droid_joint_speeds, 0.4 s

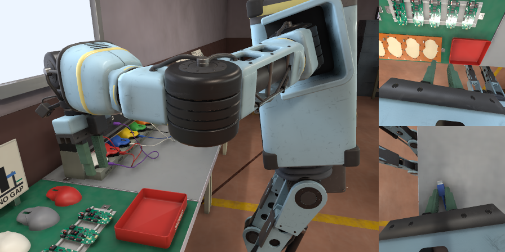R joints 26 60 -48 109 77 -65 -70, 304 -270 15, -9 42 -91, 98 21 0, 16. L joints 81 70 -69 99 87 -102 18, 405 443 247, -14 2 -99, -17 -99 0, 28. Torso joints 508. Base. Camera 80 890 526, 24 -91 -35, -97 -25 -1

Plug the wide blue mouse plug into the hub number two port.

[0.22, 0.01, 0.05, 0.26, -0.02, -0.13, 0.64, 1.00, 0.00, 0.00, 0.00, 0.00, 0.00, 0.00, 0.00, 0.75, -0.001, 0.000, 0.000, 0.000]
